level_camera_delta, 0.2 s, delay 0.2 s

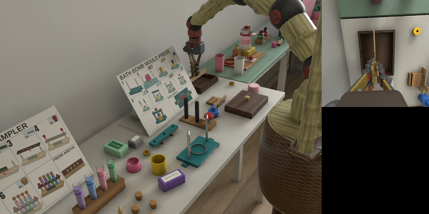R 138 737 1607, 0 100 1, 79 0 -62, 3. Base. Camera 820, -4 51 86, 100 8 0

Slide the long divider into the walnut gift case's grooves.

R498506499500500500497 B500500500
